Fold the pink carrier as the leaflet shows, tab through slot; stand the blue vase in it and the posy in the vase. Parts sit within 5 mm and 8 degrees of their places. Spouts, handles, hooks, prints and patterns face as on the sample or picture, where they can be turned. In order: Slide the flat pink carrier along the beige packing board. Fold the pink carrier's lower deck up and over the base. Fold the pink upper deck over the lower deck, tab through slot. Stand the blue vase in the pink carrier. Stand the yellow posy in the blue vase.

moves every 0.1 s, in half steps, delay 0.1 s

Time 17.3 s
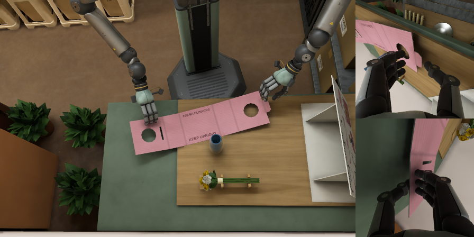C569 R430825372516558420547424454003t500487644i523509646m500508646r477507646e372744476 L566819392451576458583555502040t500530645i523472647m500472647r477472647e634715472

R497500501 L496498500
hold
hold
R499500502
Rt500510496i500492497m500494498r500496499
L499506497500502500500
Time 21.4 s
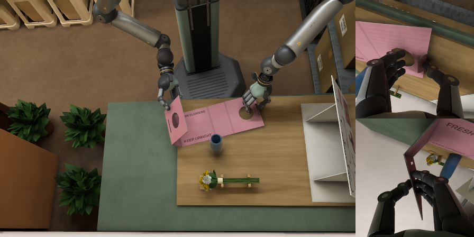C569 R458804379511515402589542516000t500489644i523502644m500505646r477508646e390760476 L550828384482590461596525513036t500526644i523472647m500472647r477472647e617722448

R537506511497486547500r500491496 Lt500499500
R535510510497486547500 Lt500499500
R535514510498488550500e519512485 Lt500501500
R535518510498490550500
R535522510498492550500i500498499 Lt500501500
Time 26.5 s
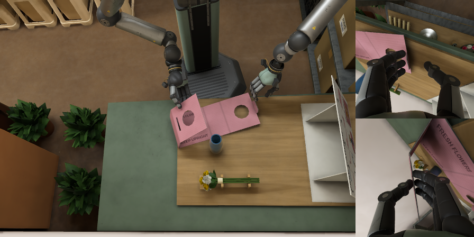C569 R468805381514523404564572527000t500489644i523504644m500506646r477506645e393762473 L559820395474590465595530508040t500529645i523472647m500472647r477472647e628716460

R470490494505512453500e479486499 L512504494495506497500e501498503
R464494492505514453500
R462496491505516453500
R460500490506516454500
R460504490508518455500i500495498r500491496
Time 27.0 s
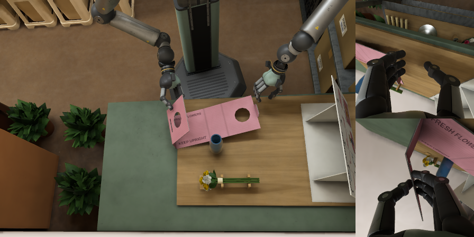C569 R459803379512521403591537519000t500489644i523502643m500506646r477508646e388759474 L561821394474589463596529503040t500529645i523472647m500472647r477472647e629714461

R460508490510520456500 L499498502
R462510491512520457500i500497499m500497498
R463512489511518459500
R475508492509512473500
hold
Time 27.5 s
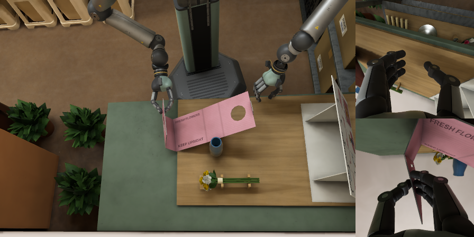C569 R449805376505526404600498505000t500487645i523500643m500504645r477507645e385757477 L561821394474589463596529503040t500529645i523472647m500472647r477472647e629714461

hold
R504502502500500500500
Rt500508497r500493498
hold
R501500503501498503500 L504494500501500498500
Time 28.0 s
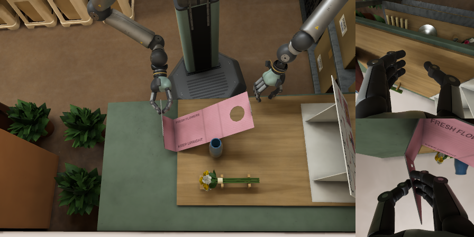C569 R448805376505526404600496504000t500487645i523500643m500504645r477507645e385757477 L561821394474589463596529503040t500529645i523472647m500472647r477472647e629714461

R500496504499492511500 L518476500502498492500
R500492504498488517500 L530462499502498487500
R497490505497486521500 L532464498502498487500
R497488507497486521500 L522474500501498489500
R497488507497486521500 L513486502
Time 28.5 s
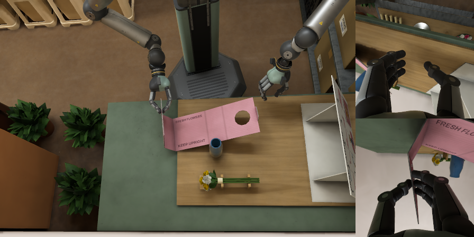C569 R448803376510526404599510513000t500487645i523502643m500504645r477504645e382754475 L567814393482591464598521505040t500529645i523472647m500472647r477472647e631710461

R497488505497486521500t500509496i500494497m500498499r500497498
R497490505495486520500
R506492505496488518500
R526494506497494510500 L499498502
R545498508499496502500e524524496
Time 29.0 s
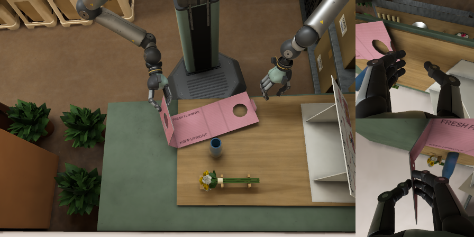C569 R449801377517525405593527523000t500488645i523502643m500504645r477505645e377749473 L568813393484592464598519505040t500529645i523472647m500472647r477472647e631709462

R552502512e530530497
R547502509
R540506508501498494500
R528508507503498490500
R513508506t500509497i500497499r500494498
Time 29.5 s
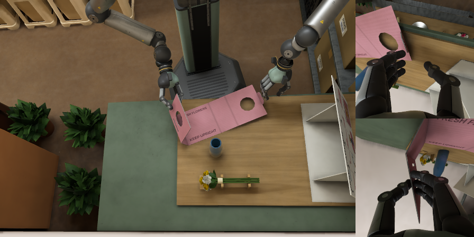C569 R461802379519525405594525525000t500487645i523500642m500504645r477506645e384756473 L568813393483592464598520505040t500529645i523472647m500472647r477472647e631709462

R503504504
R499504502501500498500
Ri500499500m500497499r500492497
hold
R498502504 L495502502501500498500
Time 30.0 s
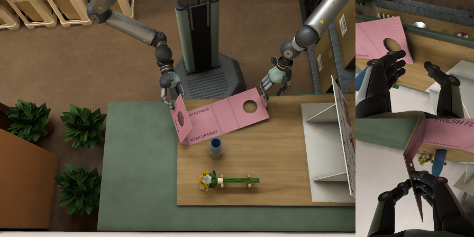C569 R463802380520525405594523525000t500487645i523500643m500504645r477507646e385757474 L568813393484592464598520505040t500529645i523472647m500472647r477472647e631709462

L475516506502496492500
L458532509502492487500
L454538509502490486500
L461538508502492486500
L471538504502494487500
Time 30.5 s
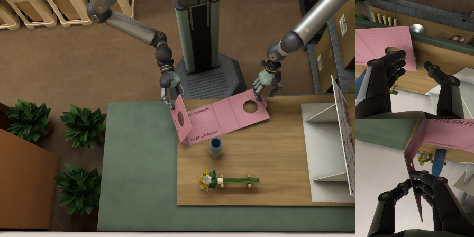C569 R463802380520525405594523525000t500487645i523500643m500504645r477507646e385757474 L560820394494593465599511511040t500529645i523472647m500472647r477472647e625715453

L482536500501496489500e464522465
L487528498500496491500
L487516496500496491500
L480506495
L473500491
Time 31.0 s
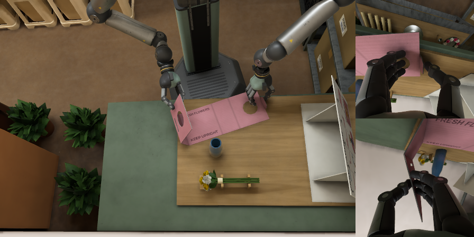C569 R463802380520525405594523525000t500487645i523500643m500504645r477507646e385756474 L556828394504594466599501515040t500530645i523473647m500472647r477472647e615721445

L472498493
L472498493501500503500i500499500
R499502502 L479500492498498513500
Ri500499500r500492496 L486502493496498522500
L494504495493498532500t500497500
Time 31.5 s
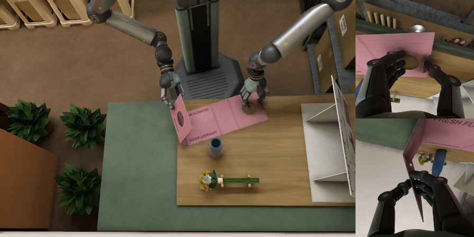C569 R462802380520525405594523525000t500487645i523500643m500504645r477507646e385756474 L549828391499594465598507516043t500532645i523472647m500472647r477472647e612723442

Ri500501500r500491496 L498504495491500533500
Ri500503501m500498499 L500506500494500522500t500496500
hold
L496506500t500497500
hold
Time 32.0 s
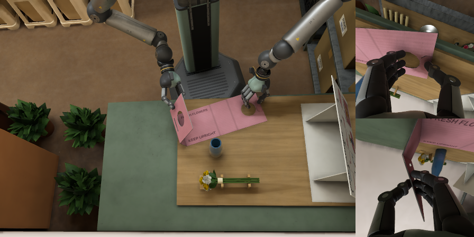C569 R463802380520525405594523525000t500487645i523502643m500504645r477508646e385756474 L549828390483591461596524516041t500530645i523472647m500472647r477472647e619723450

R497504501500500504500
R499504502496498522500
R503506504493496539500
R505508503491496547500
R507510503490494548500
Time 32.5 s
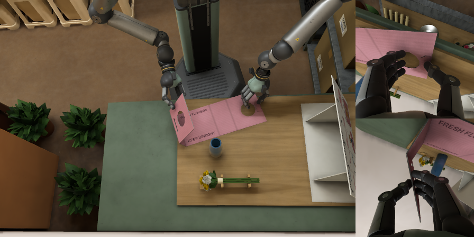C569 R463802380516524404587542526000t500488645i523503644m500504645r477506646e386758474 L549828390483591461596524516039t500529645i523472647m500472647r477472647e619723450

R511514505492492549500i500498500m500497499r500494498
R514520507494490550500i500496499m500496499r500495498
R514526507495490551500
R511530505496492549500 Lt500500501
R509530504496494549500 Lt500501501
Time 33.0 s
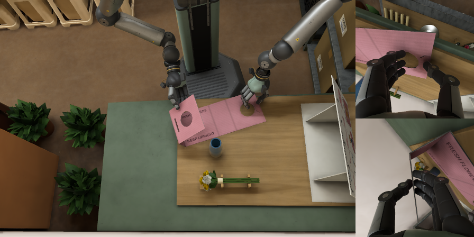C569 R467807381512525404556578527000t500488645i523504645m500504645r477504645e393762473 L548828390483590461596525516038t500527645i523472647m500472647r477472647e619723450

R507530503494496548500 Lt500502501
R507530503494496548500
R507524503496498540500 Lt500503500
R509510504498498517500
R513496506502500492500e503502495
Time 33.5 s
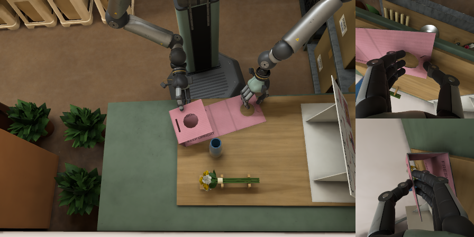C569 R469814382506524403520595525000t500488645i523503644m500504645r477506646e401767473 L548828390483590461596525516038t500528645i523472647m500472647r477472647e619723450

R513490506503500484500 Lt500503501
R513490506503500484500 Lt500504501
hold
R501498503500500496500
hold
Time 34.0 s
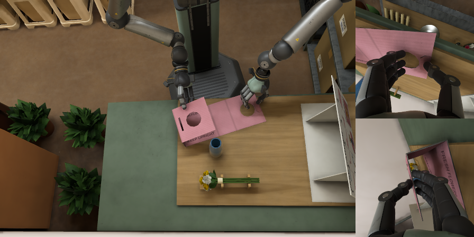C569 R472812383508525403530592526000t500488645i523502644m500504646r477506646e402767473 L548828390483590461596525515039t500528644i523472647m500472647r477472647e619723450

Lt500504502
L503504504t500505502
L510502507e505492503
Ri500496498m500496498 L521500508501500503500
L530488506505498509500
L533474505509496513500t500499500
